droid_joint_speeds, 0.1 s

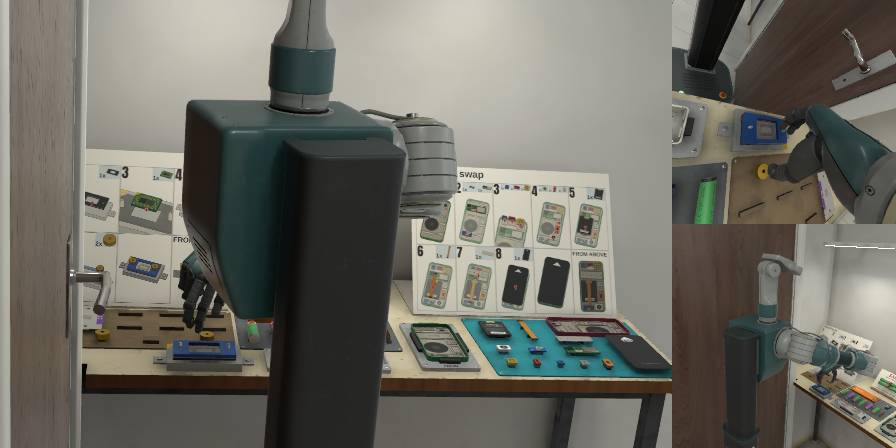R joints 68 29 -86 66 115 -77 -111, 537 -52 66, 10 13 -99, -72 69 2, 60, tips 15 11 125, 24 87 126, 6 85 125, -10 40 66, -22 39 59. Torso joints 777. Base. Camera -1098 444 768, 88 -39 -29, -38 -92 9

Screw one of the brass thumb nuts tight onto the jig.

[-0.01, 0.02, -0.03, -0.21, 0.08, 0.49, 1.17, 0.58, 0.000, 0.000, 0.000, 0.001, -0.040, 0.001, 0.000, -0.037, 0.001, 0.000, 0.000, 0.000, 0.000, 0.000, 0.000, -0.001, 0.000, 0.000, 0.00]
